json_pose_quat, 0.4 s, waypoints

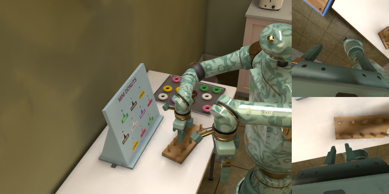R 431 -47 149, 0 -1 -100, -41 -91 1, 30. L 360 386 434, 0 0 -100, 0 -100 0, 110. Base. Camera 567 1164 1279, 1 -80 -60, -100 1 -4
{"right": {"position": [0.431, -0.047, 0.149], "rotation": [0.003, 0.978, -0.210, -0.001], "gripper": 0.030}, "left": {"position": [0.360, 0.386, 0.434], "rotation": [0.000, -1.000, 0.000, 0.000], "gripper": 0.110}, "base": [0.000, 0.000, 0.000]}

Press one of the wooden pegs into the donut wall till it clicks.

{"right": {"position": [0.443, -0.053, 0.123], "rotation": [-0.001, 0.978, -0.207, 0.002], "gripper": 0.028}, "left": {"position": [0.359, 0.386, 0.434]}, "base": [0.000, 0.000, -0.001]}
